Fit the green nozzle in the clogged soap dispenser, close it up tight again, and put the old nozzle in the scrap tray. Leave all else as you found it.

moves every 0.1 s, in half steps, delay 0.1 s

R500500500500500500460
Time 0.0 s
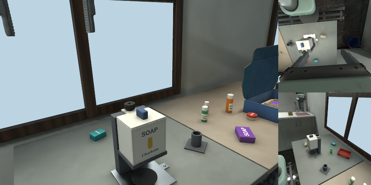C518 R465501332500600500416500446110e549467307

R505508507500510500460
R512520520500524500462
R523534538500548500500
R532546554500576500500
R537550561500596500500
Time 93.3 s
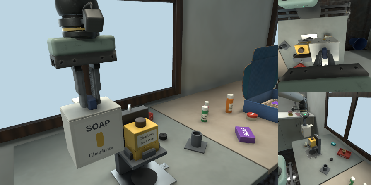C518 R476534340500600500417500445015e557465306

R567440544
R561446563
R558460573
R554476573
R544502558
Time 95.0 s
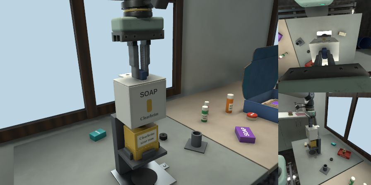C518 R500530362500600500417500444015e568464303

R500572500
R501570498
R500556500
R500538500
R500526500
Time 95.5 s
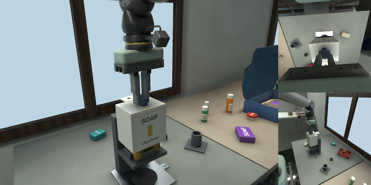C518 R499546362500600500417500444015e566464305

R500518500
R500514500
R500514500
R500514500
R500514500
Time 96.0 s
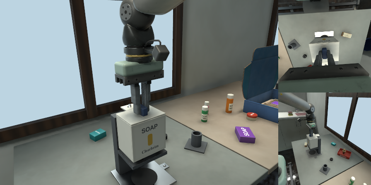C518 R499552362500600500417500444015e564464306

R500512500
hold
R501506498
hold
hold
R500500500500500500500
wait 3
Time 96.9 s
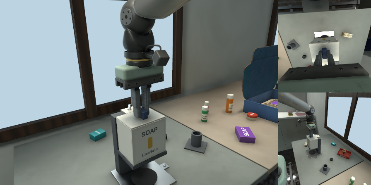C518 R499553362500600500417500444015e564465306

hold
hold
hold
hold
R500500500500500500521
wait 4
R500488500
R500470500500498500508
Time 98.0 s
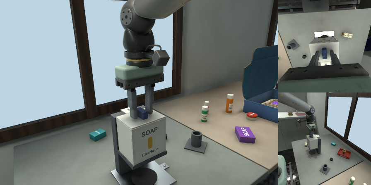C518 R499553362500600500417500444036e564464306

R503456511500492500500
R511450529500482500500
R522468555500470500500
R529498580500460500500
R533522593498454499500
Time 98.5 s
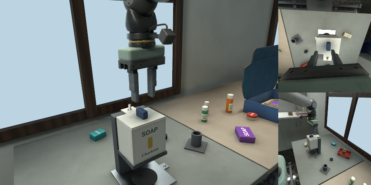C518 R502543368500600500426500433044e565464306

R536534597500448500500
R537538595502444501500
R537540595501440498500
R534546592501438498500
R533554586502438501500
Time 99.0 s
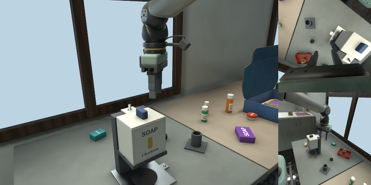C518 R513553397500600499473499404044e556469325

R528568574502440501500
R522584560500440500500
R514596542500442500500
R510602524502448501500
R502598508502456501500
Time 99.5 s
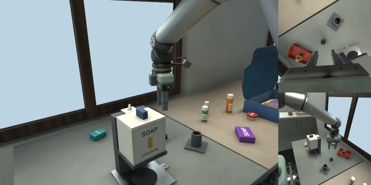C518 R519575413500600499528499404044e553477342

R500586500502464501500
R500564500502474501500
R500542500501484498500
R500524500501492498500
R499514497500496500500
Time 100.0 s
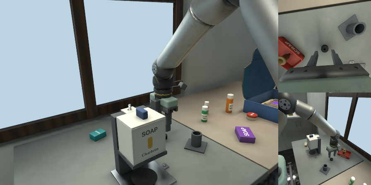C518 R519594414501600500552499415044e551481349

R501508498
hold
hold
R500502500500504500500
R501512503500528500500
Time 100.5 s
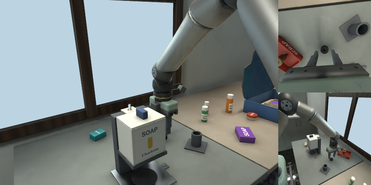C518 R519595414500600500553500415044e551482349

R502524501500550500500
R500530500500542500500
R500528500502522501500
R500522500
R500514500500500500460
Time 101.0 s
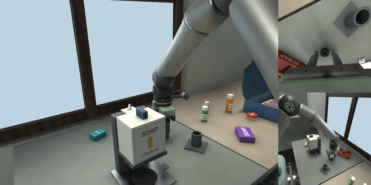C518 R519602414500600500526500403044e548484352

R500506500498500499460
R500502500500500500469
hold
hold
hold
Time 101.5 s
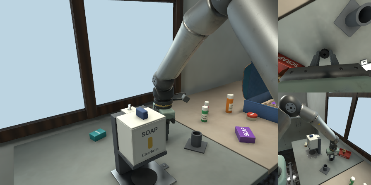C518 R519603414500600500526500403030e548484352

R500490500500496500500
R500476500500492500500
R500454500500482500500
R498434499500472500500
R489416494500458500500
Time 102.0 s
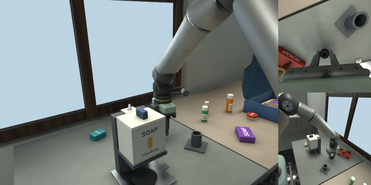C518 R519593414500600500539500408030e551481348

R482406488500446500500
R469406481498438499500
R457412474498434499500
R444422465500430500500
R437430457500428500500
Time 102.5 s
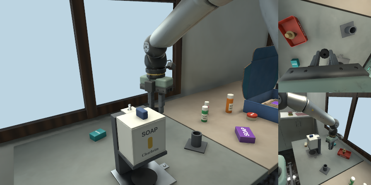C518 R511571409500600500580500440030e555475340

R439434449500426500500
R445436443500426500500
R456434435500430500500
R464436428498432499500
R471440423497436501500
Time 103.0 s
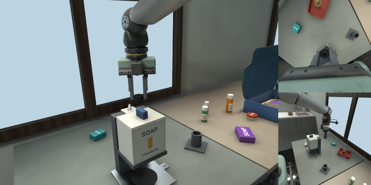C518 R496552393501600501600499505030e556471331

R478448424499444502500
R485472432500456500500
R489498446500468500500
R492516468498480499500
R498522487498488499500
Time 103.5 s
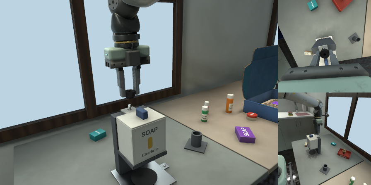C518 R491545375500600500588500547030e559467319

R499520497500494500500
R500512500500496500500
hold
hold
hold
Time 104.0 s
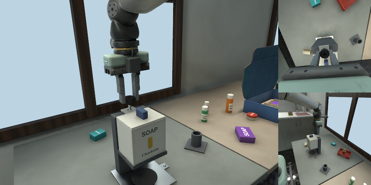C518 R491548375501600500586500551030e559467319

R500506500502480501500
R500512500500462500500
R500514500500472500500
R500516500500490500500
R500516500
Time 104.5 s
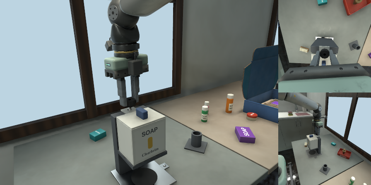C518 R491551375500600501575499566030e559467320

R501512498
R501508498
hold
hold
R501508498500516500500
R501508498500538500500
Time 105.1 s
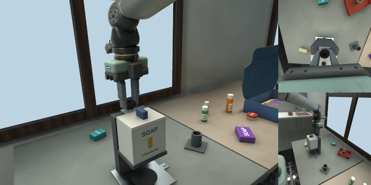C518 R491552375500600501576500565030e559467320

R501508498500572500500
R501508498500600500500
R501508498500610500500
R501508498499612502500
R501508498499614502500
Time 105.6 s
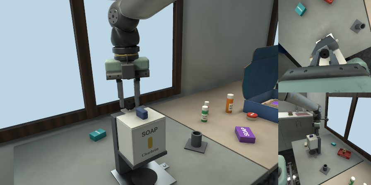C518 R491552375500600500600500491030e558467319

R499508497500616500500
R499508497500614500500
R499508497499614502500
R499508497499614502500
R499508497500614500500
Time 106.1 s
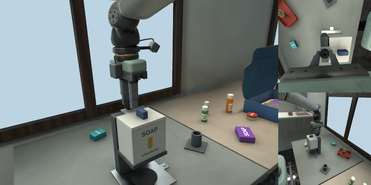C518 R491552375500600500540500408030e557467318

R498508499500614500500
R498508499500616500500
R498508499500616500500
R498508499500614500500
R498508499500614500500
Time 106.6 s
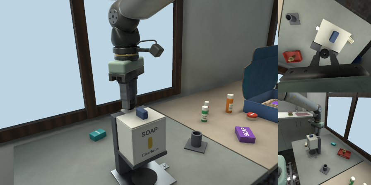C518 R491552375500600500438500421030e556467317

R500508500500614500500
R500508500500614500500
R500508500500614500500
R500508500500614500500
R500506500500614500500
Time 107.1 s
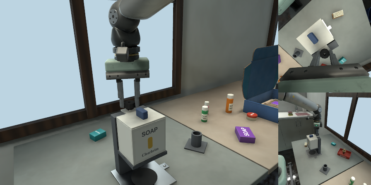C518 R491552375500600500401500516030e555467316

R500506500500614500500
R500506500500614500500
R500506500500614500500
R500504500500616500500
R500504500500616500500
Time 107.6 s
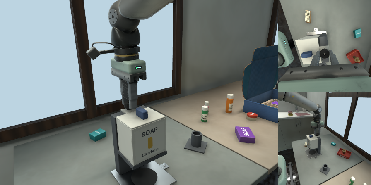C518 R491552375500600500466500594030e554467315

R501504498500608500500
R501504498500572500500
R501504498498536499500
R501502498498520499500
R501502498500516500500
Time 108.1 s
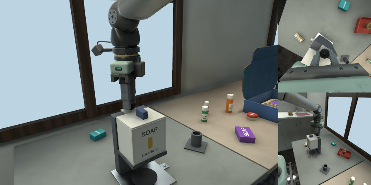C518 R491552375500600500533500594030e554467315

R501502498500516500500
R501502498498516499500
R501502498500516500500
R501502498500514500500
R501502498498514499500
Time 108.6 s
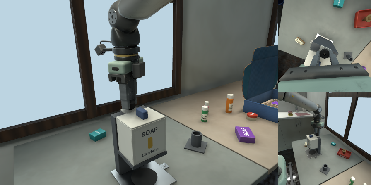C518 R491552375500600501545500589030e554467314

R501502498498516499500
R501502498500516500500
R501502498500516500500
R501502498498516499500
R501504498498516499500e484502487
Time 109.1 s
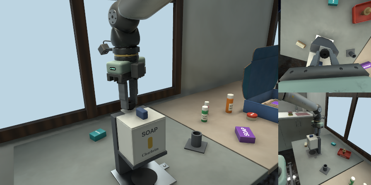C518 R491552375500600501558500581030e553467314

R501504498500514500500e473502474
R501502498500510500500
hold
hold
R500500500
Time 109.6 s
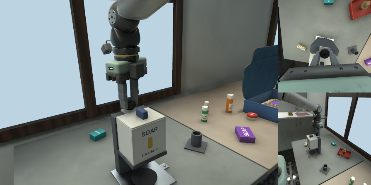C518 R491552375500600500565500576030e550467311

hold
hold
hold
R500500500500500500510
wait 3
R500500500500488500500
R501500498500446500500
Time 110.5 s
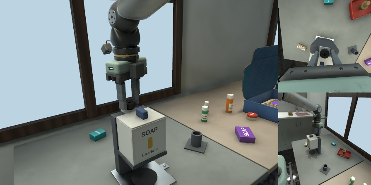C518 R491552375500600500564500577040e550467311

R501502498500404500500
R500502500500388500500
R500500500500384500500
R500500500500384500500
R500500500500384500500
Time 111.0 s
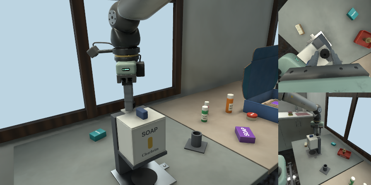C518 R491552375500600500488500599040e551467312

R500500500500384500500
R500500500500382500500
R500500500500384500500
R500500500500384500500
R500500500501382498500
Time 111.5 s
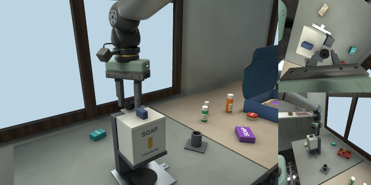C518 R491552375499600500403499523040e553467313

R500500500501384498500
R500500500500384500500
R500500500500384500500
R500502500500384500500
R500500500500384500500
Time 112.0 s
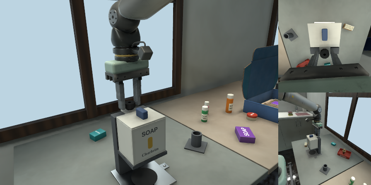C518 R491552375500600500428500431040e554467314

R502500501500384500500
R500500500500382500500
R500500500500382500500
R500500500500384500500
R500500500500384500500
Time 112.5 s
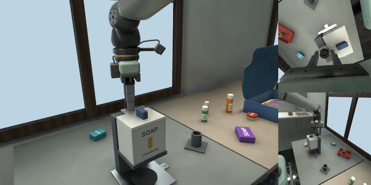C518 R491552375500600500530500405040e554467316

R500500500500384500500
R500500500500384500500
R500500500500384500500
R500500500502384501500
R500500500502394501500
